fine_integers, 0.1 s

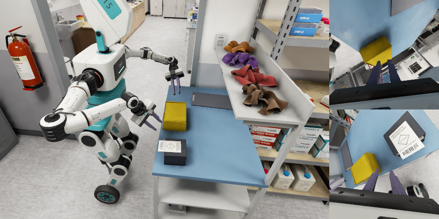R 395 -230 944, 40 41 -82, -49 -66 -57, 40. L 476 119 950, 20 -84 -51, 91 -3 41, 25. Base. Camera 521 -1021 1621, -9 81 -58, 99 12 2
39549,-22953,94390,-24321,8399,-3481,4032,47646,11876,94971,17006,13094,-4942,2496,0,0,0

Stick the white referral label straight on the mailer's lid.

38544,-26176,94198,-22437,9832,-3892,3632,47916,11639,95642,17026,14595,-5993,2495,7,3,0
